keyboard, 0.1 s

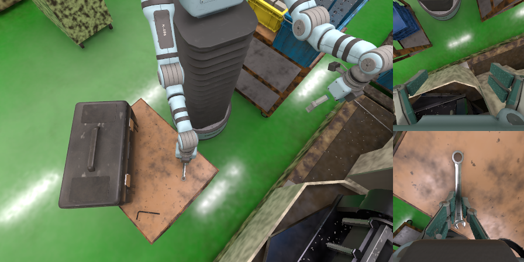R -42 899 197, -9 99 -8, -99 -9 5, 13. L 467 633 342, 0 100 0, 92 0 39, 120. Camera 1670, 1 94 35, 100 -1 0

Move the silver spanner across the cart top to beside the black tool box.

R> r3 x13
